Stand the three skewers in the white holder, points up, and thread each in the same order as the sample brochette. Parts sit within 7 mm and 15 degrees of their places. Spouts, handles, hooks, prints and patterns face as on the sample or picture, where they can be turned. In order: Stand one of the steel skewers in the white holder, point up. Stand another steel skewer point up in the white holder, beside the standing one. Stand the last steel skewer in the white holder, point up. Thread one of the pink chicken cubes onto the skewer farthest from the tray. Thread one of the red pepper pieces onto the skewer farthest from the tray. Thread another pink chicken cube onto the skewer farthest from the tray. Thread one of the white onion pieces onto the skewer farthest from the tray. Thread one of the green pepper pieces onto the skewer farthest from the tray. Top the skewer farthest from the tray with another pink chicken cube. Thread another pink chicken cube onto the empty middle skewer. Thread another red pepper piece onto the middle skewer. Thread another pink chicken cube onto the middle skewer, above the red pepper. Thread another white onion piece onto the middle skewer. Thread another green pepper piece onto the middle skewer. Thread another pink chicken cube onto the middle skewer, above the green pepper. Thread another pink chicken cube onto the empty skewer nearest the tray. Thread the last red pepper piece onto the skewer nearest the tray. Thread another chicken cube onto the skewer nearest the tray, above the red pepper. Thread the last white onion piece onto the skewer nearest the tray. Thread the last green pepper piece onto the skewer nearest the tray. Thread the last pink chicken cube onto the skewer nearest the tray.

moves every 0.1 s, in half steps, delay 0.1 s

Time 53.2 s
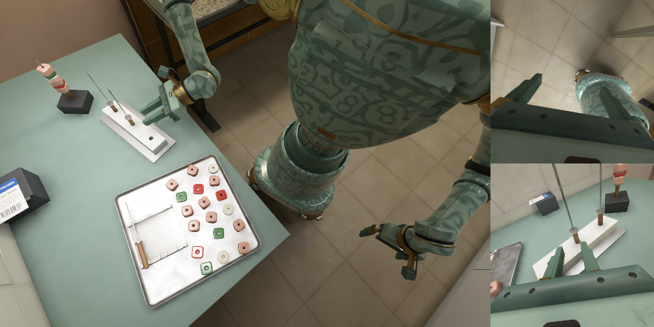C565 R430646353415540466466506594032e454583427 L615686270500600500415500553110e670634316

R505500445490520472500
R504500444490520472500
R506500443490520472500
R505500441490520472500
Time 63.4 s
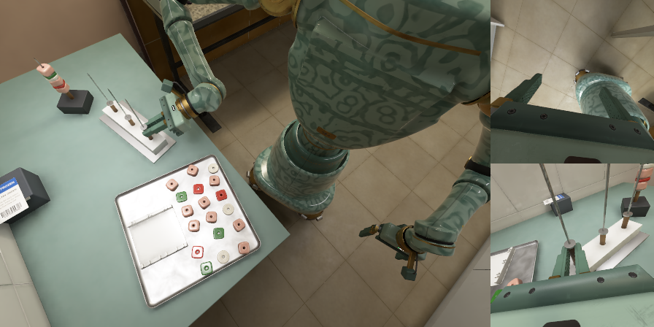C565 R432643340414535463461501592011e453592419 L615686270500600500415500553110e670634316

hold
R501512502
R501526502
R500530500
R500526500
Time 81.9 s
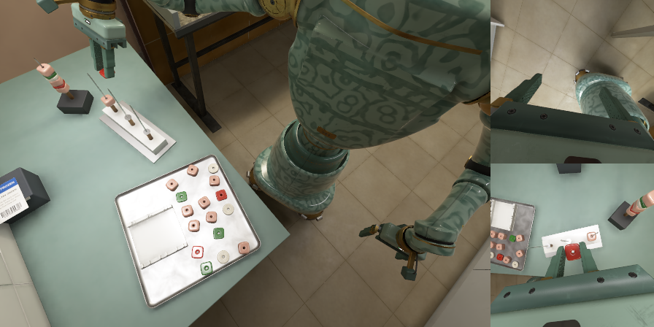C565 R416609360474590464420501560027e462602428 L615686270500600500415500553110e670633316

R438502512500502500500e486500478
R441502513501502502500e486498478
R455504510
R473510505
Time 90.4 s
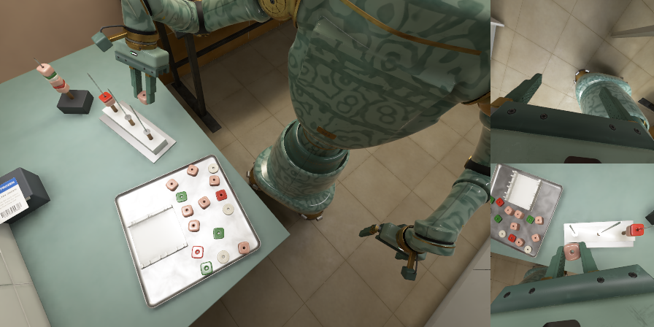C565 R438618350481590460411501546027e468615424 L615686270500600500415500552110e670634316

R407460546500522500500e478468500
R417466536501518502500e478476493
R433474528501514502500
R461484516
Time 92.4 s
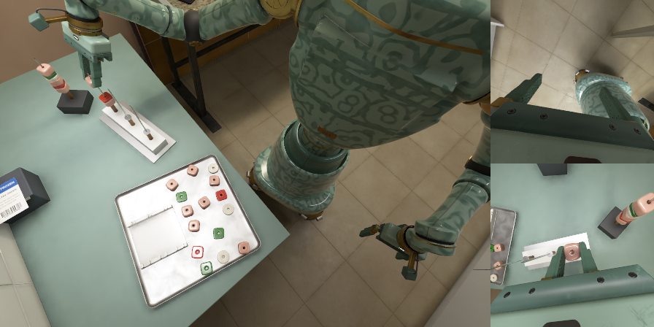C565 R401626364472589464420500560027e467620413 L615686270500600500415500552110e670634316

R499576498
R498552501
R500534500
hold
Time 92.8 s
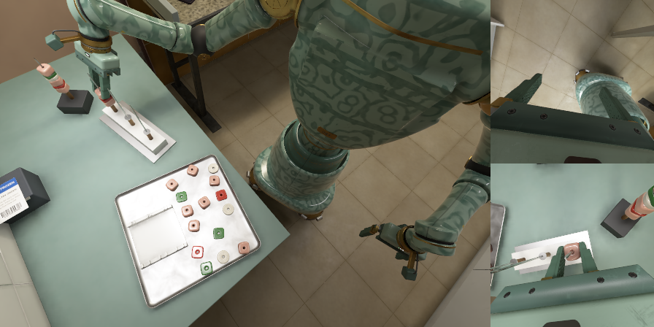C565 R401634363472589464420500560027e470624411 L615686270500600500415500553110e670634316

hold
R500526500
R500530500
hold
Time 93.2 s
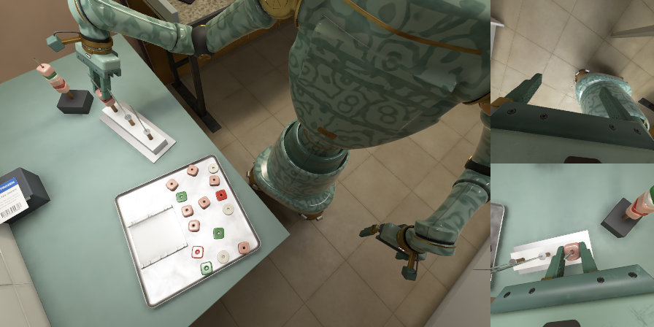C565 R401634363472589464420499560027e470625410 L615686270500600500415500553110e670634316

hold
R499514498
R499504498503500496511
R500502500
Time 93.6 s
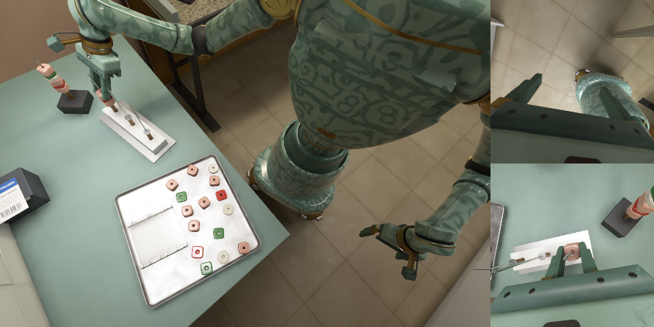C565 R401634363473590465420500560029e470625411 L615686270500600500415500553110e670634316

hold
hold
R503498505
R518492527e514506518
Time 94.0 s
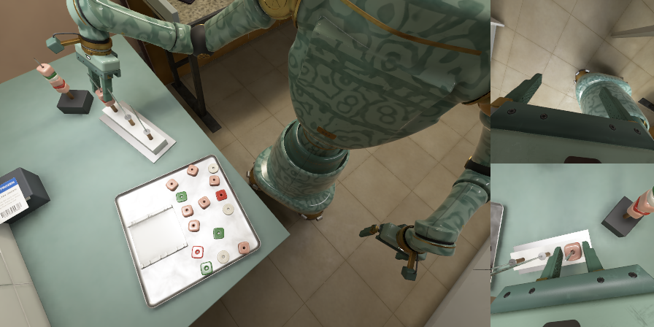C565 R401635364474590465420500560038e470624411 L615686270500600500415500553110e670634316

R539484545500500500504e527508538
R562486533e536510547
R580494506e540514542
R581506469e534516523
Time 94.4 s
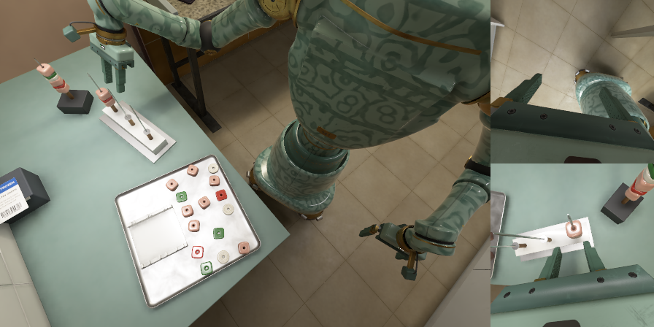C565 R412632370473590465420499561042e475626418 L615686270500600500415500553110e670634316

R576514438e524516503
R575518423499500498500e516514492
R575518423e509514486
R576518422e504514482
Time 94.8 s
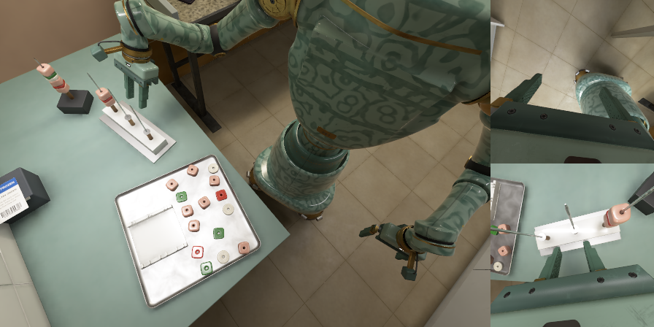C565 R428635357473590466421499561042e481629420 L615686270500600500415500552110e670633316

R576516420e500512475
R575516423e499512467
R575516423e498514461
R575516423e497514452
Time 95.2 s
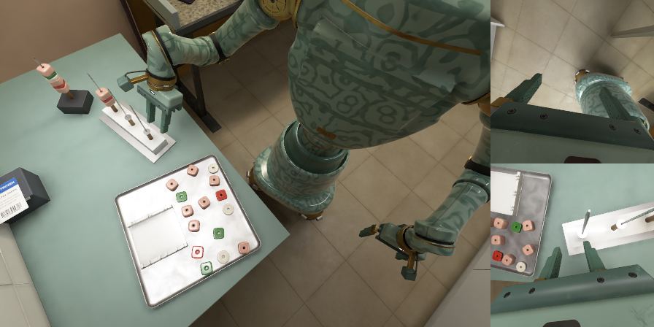C565 R445639340473590466421499561042e481632414 L615686270500600500415500553110e670634316

R573516424e500516444
R573516424e505518436
R573516424e513520430
R573514424e522522425
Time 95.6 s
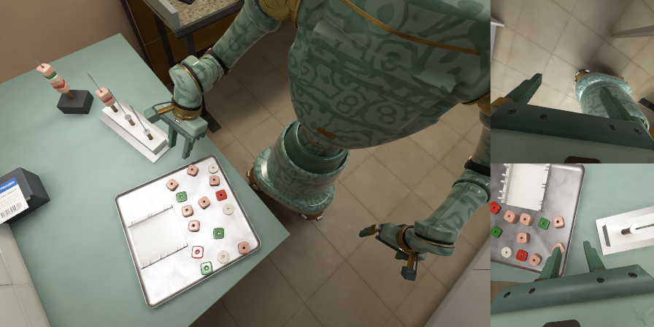C565 R461643322473590465421500561042e481636402 L615686270500600500415500553110e670634316

R574514425e530522423
R574516425e537518424
R573516424e541514427
R573516424e542508429
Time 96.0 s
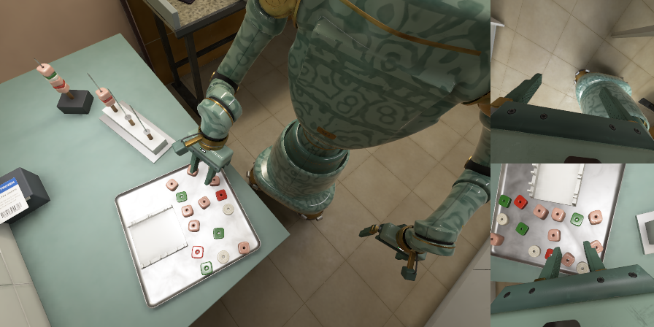C565 R477647305473590465421500561042e488640385 L615686270500600500415500553110e670634316

R572516426e538504435
R562512436
R548510450
R527506474
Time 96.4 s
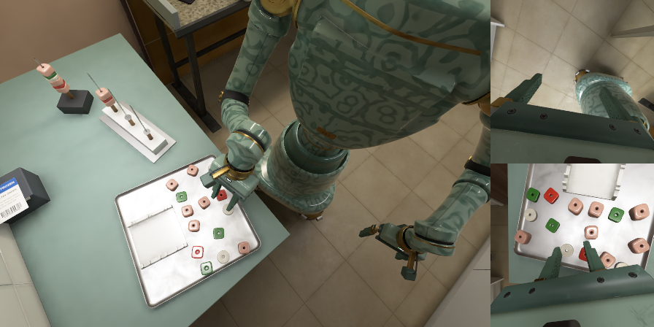C565 R492650290473590465421500561042e496641370 L615686270500600500415500553110e670634316

hold
R500500500
hold
R500504500500500500497
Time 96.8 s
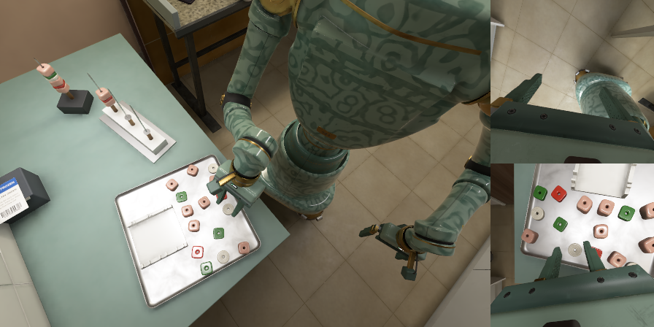C565 R494650288474590465421500561042e497641367 L615686270500600500415500553110e670634316

R499522503
R497542504499498498500
R499542503
R501530502
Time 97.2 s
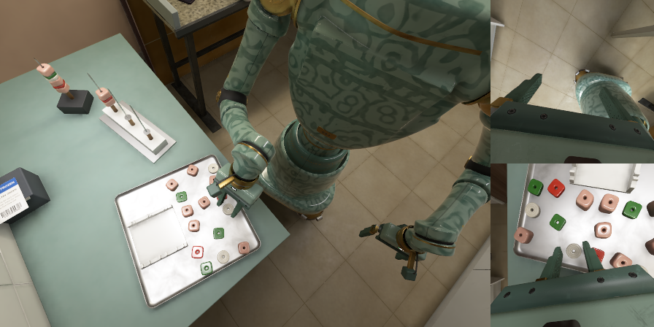C565 R494657288474590465420501560039e494640370 L615686270500600500415500553110e670634316

R501518502
R500510500
hold
hold
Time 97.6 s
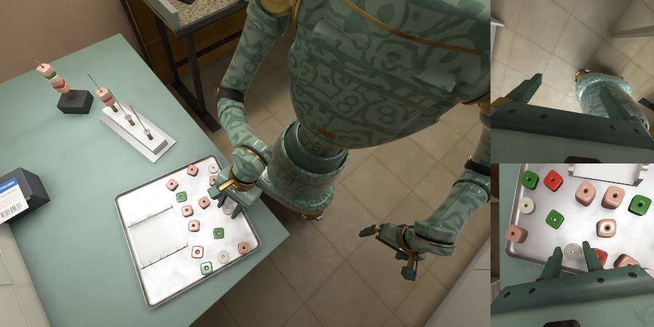C565 R494660288475590465420501560039e492640372 L615686270500600500415500553110e670634316

R501498502498500501495
hold
hold
R500500500500500500495
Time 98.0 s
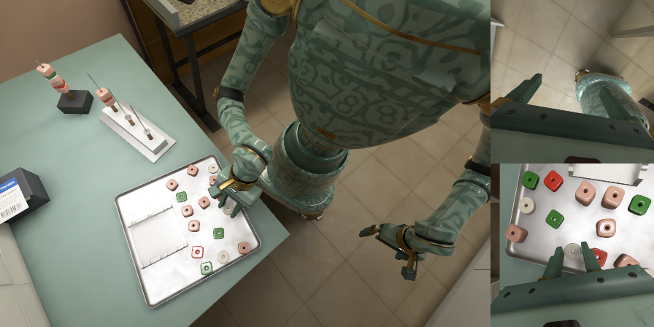C565 R494660288474590464420501560034e492640373 L615686270500600500415500553110e670634316

hold
R500500500500500500495
hold
R500500500500500500495
R500494500
R500466500
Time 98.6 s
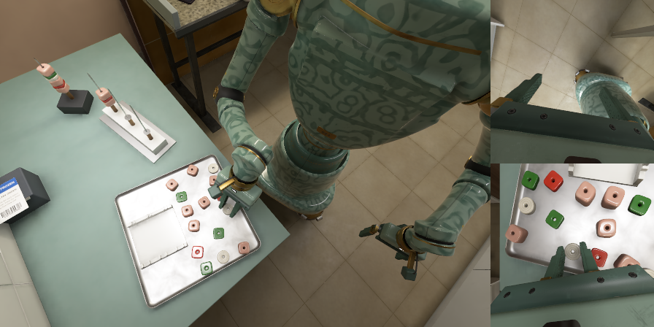C565 R494660288474590464420501560029e492640373 L615686270500600500415500553110e670634316

R497434506
R479428529e528508488
R458436554
R443448573502502499505
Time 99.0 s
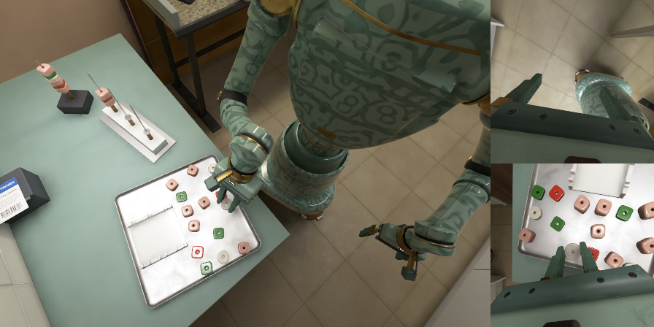C565 R492649291475590464420502560029e496641370 L615686270500600500415500553110e670634316

R436460581e471498544
R436464581501500502500e400468572
R433464583e369442591
R433466584e381428600
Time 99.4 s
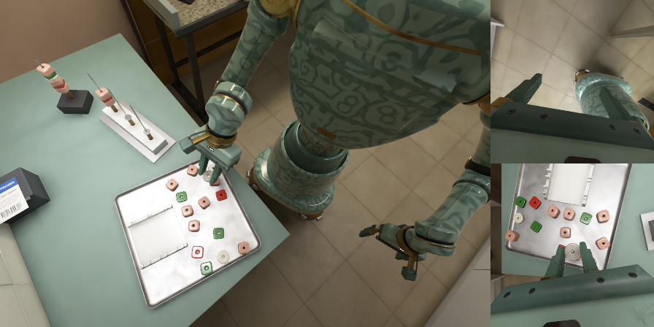C565 R479639307474589463420501560028e487639380 L615686270500600500415500553110e670634316

R435464583e405420608
R435464583e430412613
R437462582e458422610
R433462580e489450591
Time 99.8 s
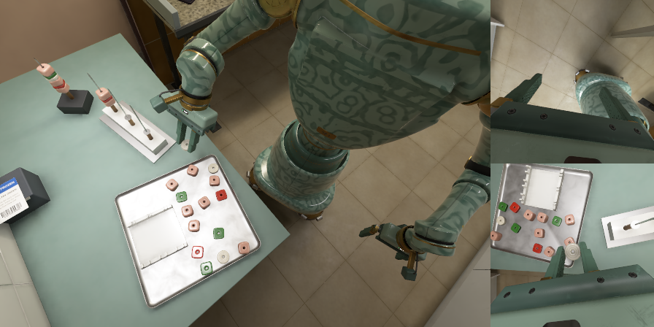C565 R465631326474590464420501560028e467623404 L615686270500600500415500552110e670634316

R431462575e509476570
R425462573e516486553
R421464568503502501500e512488536
R415464562e505488522
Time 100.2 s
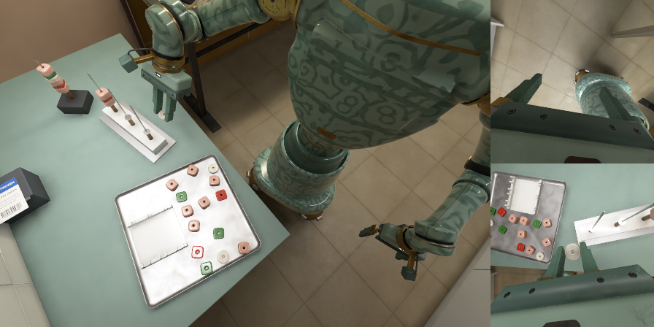C565 R449623342475589463420502560028e467616421 L615686270500600500415500552110e670634316

R411462555e495486512
R408464548e487482500
R408464544e481480494
R419470535
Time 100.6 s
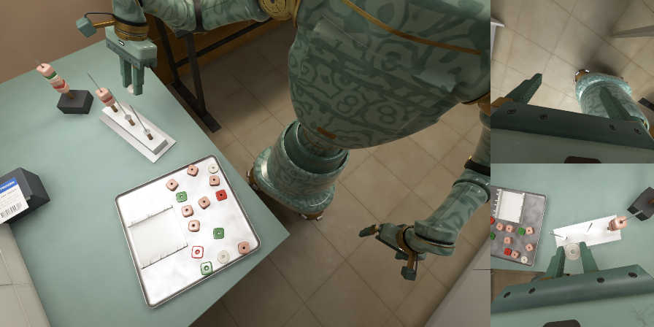C565 R430614355475590464420501560028e466613424 L615686270500600500415500552110e670634316

R433476528
R463486515
R488496506e497492504
hold
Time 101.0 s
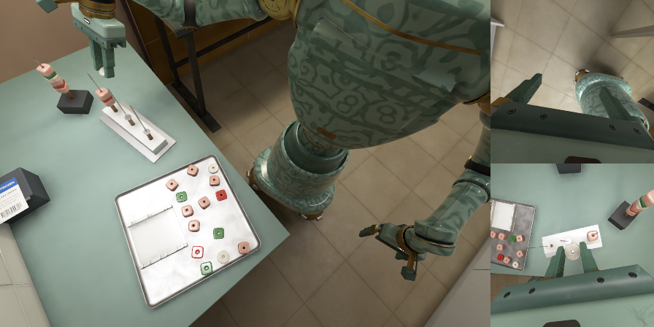C565 R416609360474590464420501560028e462608422 L615686270500600500415500553110e670634316

hold
R478504505500500500504
R455506508
R445504511
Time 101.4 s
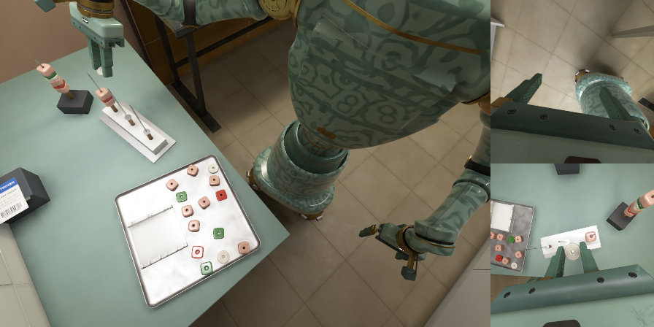C565 R414609361474590465420501560028e462608422 L615686270500600500415500553110e670634316

R444502513
R460504510
R475510504
R488518502e503520480
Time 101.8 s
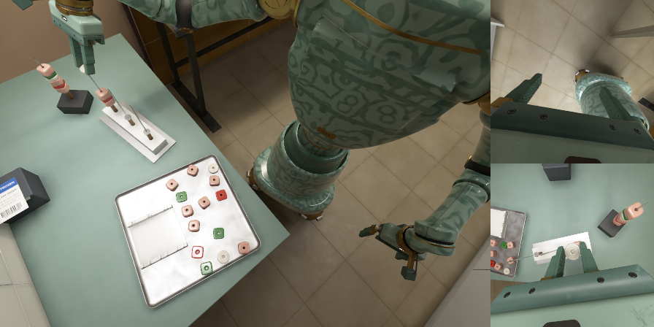C565 R403610363474590464420501560028e460608418 L615686270500600500415500553110e670634316

R496530502e510530481
R500552500e522546477
R500576500e533560469
R500584500e536560465
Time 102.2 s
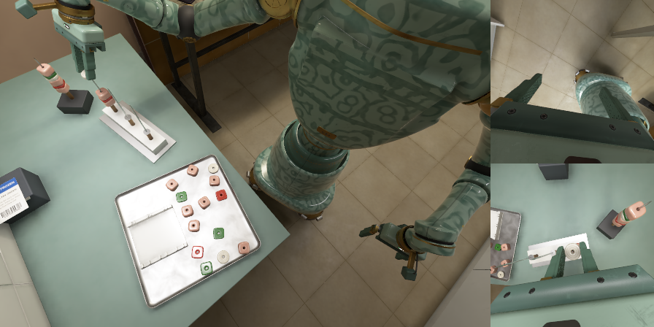C565 R401619363473589464420501560028e464618411 L615686270500600500415500553110e670634316

R500574500e532548470
R500546500e519528481
hold
hold
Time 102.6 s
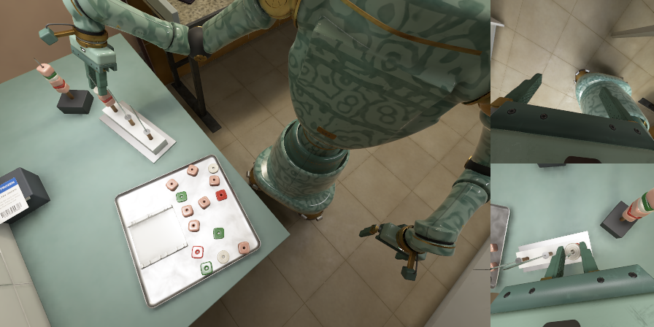C565 R401630363474589464420501560028e468624408 L615686270500600500415500553110e670634316

hold
R500506500
R500502500502500499512
hold
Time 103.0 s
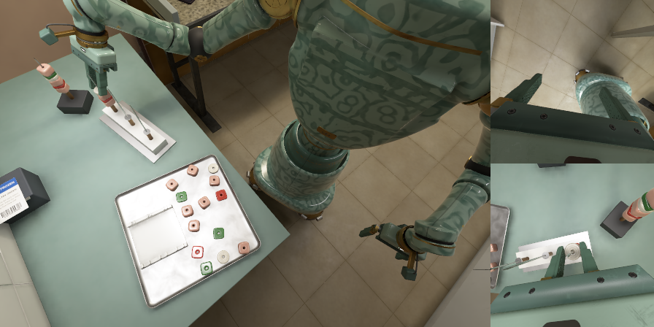C565 R401630363473589464420501560028e468624408 L615686270500600500415500552110e670634316

hold
hold
R503496505
R519490528
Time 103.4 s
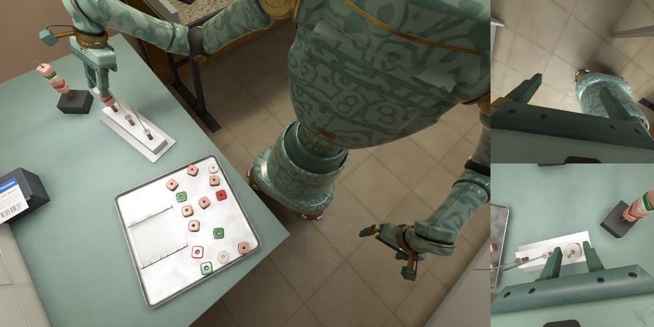C565 R401630363474590464420501560040e468624408 L615686270500600500415500553110e670634316

R542486546
R567488537500494500500
R585494516502490499500e540510551
R589506481501486497500
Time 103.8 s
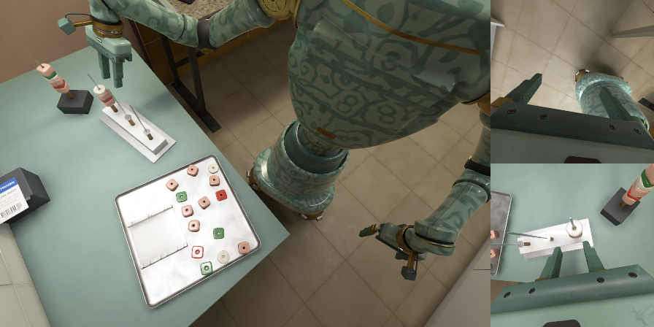C565 R412628371474590464419500558040e473624417 L615686270500600500415500553110e670634316

R589516449499484498500
R588522436499482498500e527522500
R589522433499482498500e523522492
R589520433499482498500e520518490
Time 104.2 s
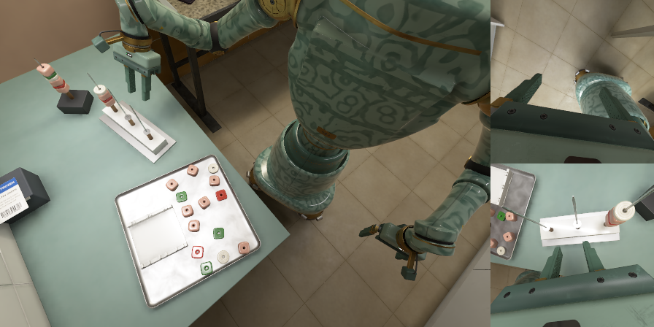C565 R431631360479590461412500548040e480628421 L615686270500600500415500553110e670634316

R589520433499482498500e517518485
R586520431499482498500e512518476
R583520425499482498500e507518467
R576520422499482498500e504518455
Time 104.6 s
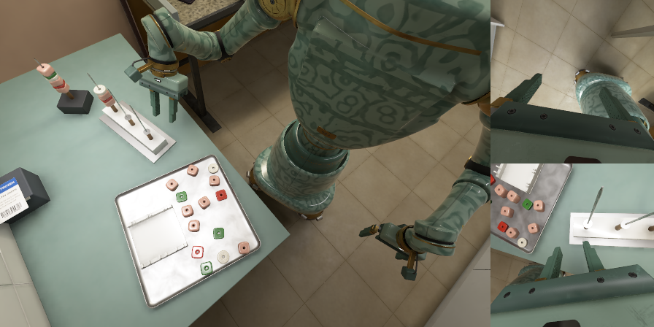C565 R450636345484590459407500536040e484633418 L615686270500600500415500553110e670634316

R570520418499480498500e501520445
R565518412499480498500e502520434
R557518407497482499500e505520423
R551516403498482501500e512520415
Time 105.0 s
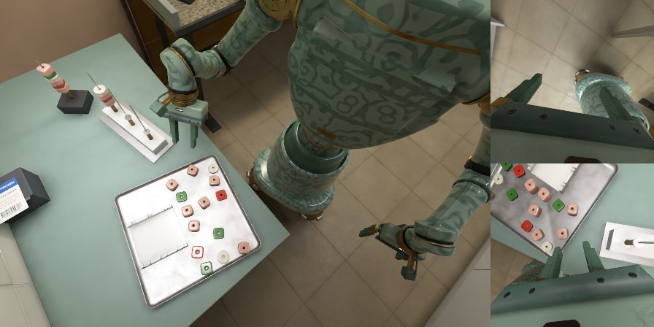C565 R465640327491590458403501523040e484637406 L615686270500600500415500553110e670634316

R548516403500482500500e518518409
R547516399500482500500e525514406
R543516401497482499500e528510411
R543516401497482499500e529504417
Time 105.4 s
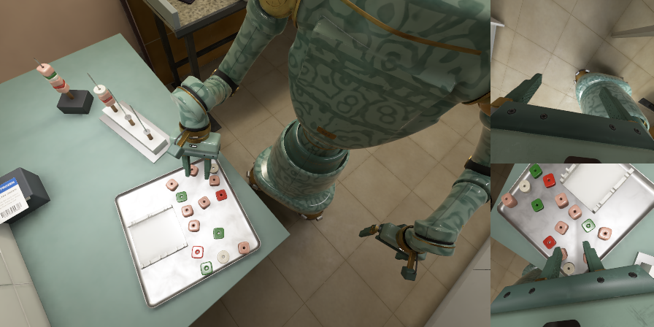C565 R475644305496590457400500510040e488640386 L615686270500600500415500553110e670634316

R543516401498484501500e526496421
R543514401498484501500e524490424
R542514404498482501500e519486429
R537512415498484501500e513484439
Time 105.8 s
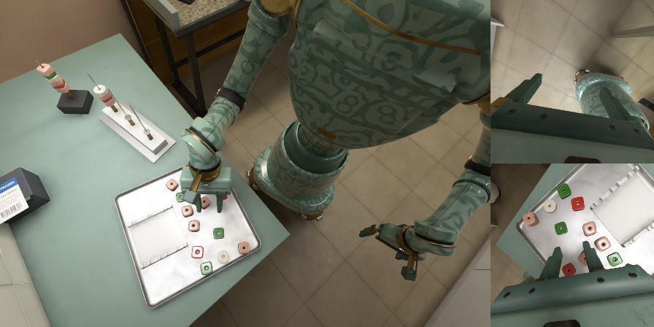C565 R484648283502590457400501497040e493640368 L615686270500600500415500553110e670634316

R528510433498488501500e512486453
R516504462
hold
hold
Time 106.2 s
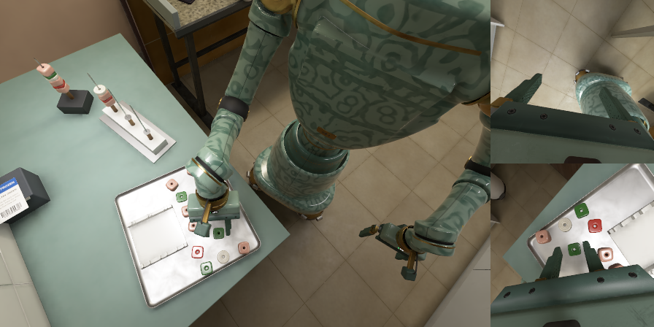C565 R490650271505590457401500489040e496637358 L615686270500600500415500553110e670634316

R500500500
hold
R500504500
R500522500
R498542501
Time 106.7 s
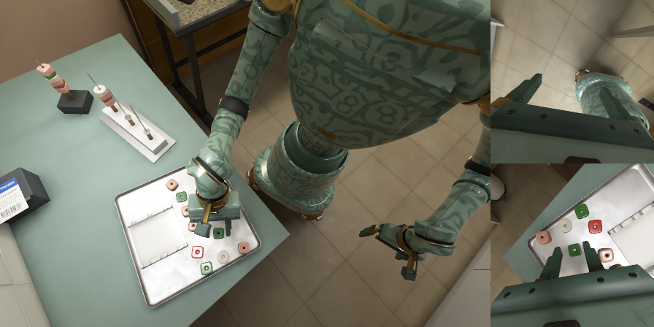C565 R490651271505590456401500490040e496637358 L615686270500600500415500553110e670634316

R499542503
R501528502
R501518502
R500510500
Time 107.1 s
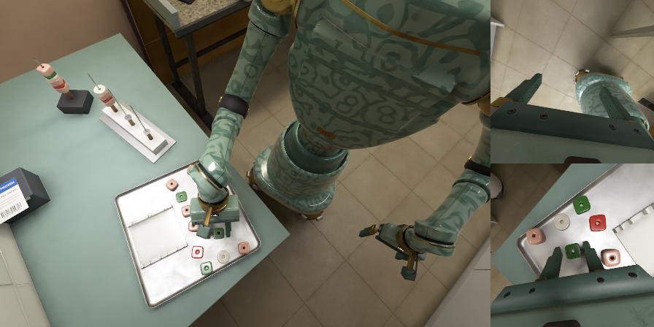C565 R489659271505590456401500490040e496638361 L615686270500600500415500553110e670634316

R500504500
hold
hold
R500500500499500498495
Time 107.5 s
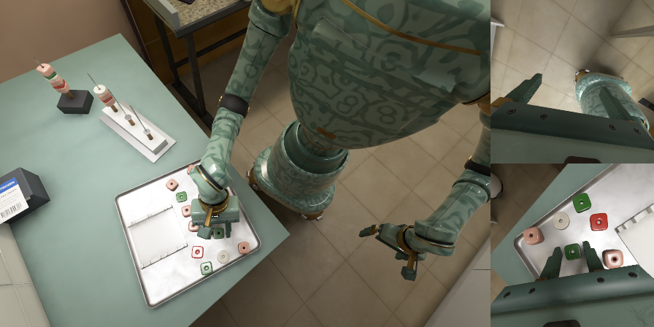C565 R489660271505590456401500490040e496638362 L615686270500600500415500553110e670634316

hold
R501498502500500500495
hold
R500498500500500500495
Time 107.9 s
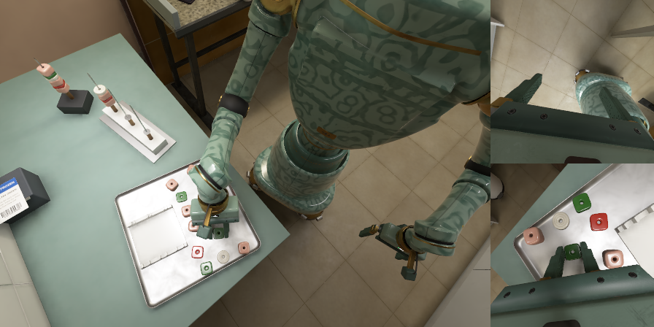C565 R489660271505590456401501490031e496638362 L615686270500600500415500553110e670634316

R500500500
R500500500500500500495
hold
R500494500500500500495
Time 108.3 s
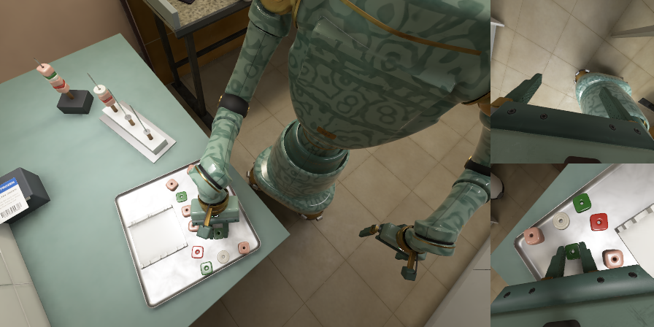C565 R489660271505590456401501490027e496638362 L615686270500600500415500553110e670634316

R501466502e505496488
R497438506e501492481
R484430531500506500500e493496495
R470438559500512500500e484502517
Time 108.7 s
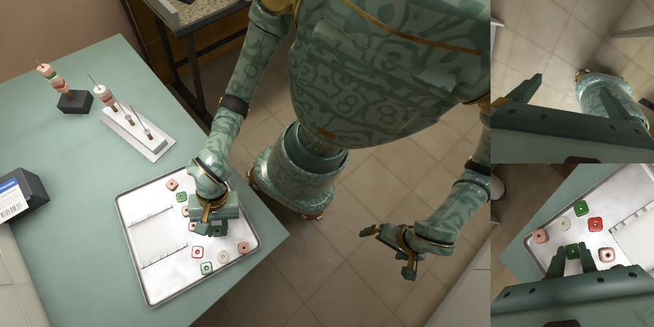C565 R489651273505590456400501490027e496637360 L615686270500600500415500552110e670634316

R458450579500516500500e479506538
R451462587502518499500e468504551
R449466592502518499500e438492571
R451470591503518501500e413474588
